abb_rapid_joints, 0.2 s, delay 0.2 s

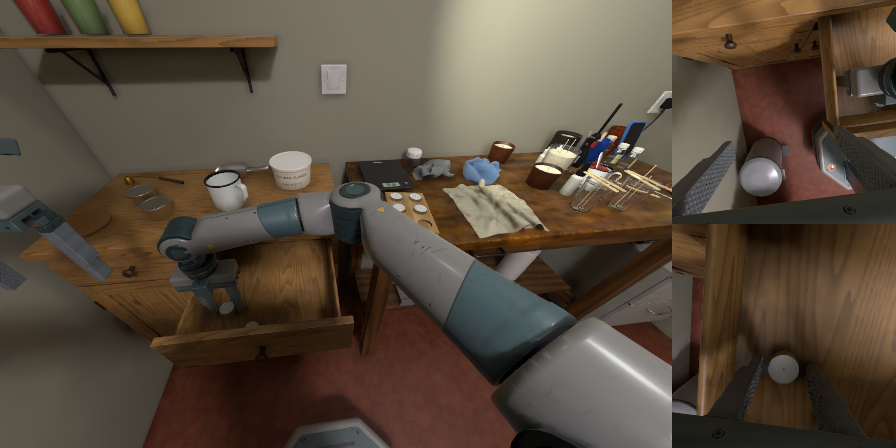R joints 83 -16 -96 78 -96 84 -85, 477 247 19, 0 0 -100, 0 -100 0, 55. L joints 109 78 -84 123 107 -108 48, 423 439 266, 0 0 -100, 0 -100 0, 128. Torso joints 610. Base. Head -7 41. Camera 138 -7 590, 74 -9 -66, -12 -99 0
T_ROB_R: MoveAbsJ [82.8,-15.8,-96.5,78.3,-95.8,84.0,-85.3], vmax, fine, tool0;
T_ROB_R: g_MoveTo 54.7;
T_ROB_L: MoveAbsJ [108.7,77.9,-84.0,123.1,107.1,-107.9,48.2], vmax, fine, tool0;
T_ROB_L: g_MoveTo 128.0;
Set_torso [609.8];
Set_base [0.0,0.0,0.0];
Set_head [-7.0,41.4];

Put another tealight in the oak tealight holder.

T_ROB_R: MoveAbsJ [82.6,-15.8,-96.6,78.2,-95.9,83.9,-85.3], vmax, fine, tool0;
T_ROB_R: g_MoveTo 51.7;
Set_base [0.1,0.0,0.0];
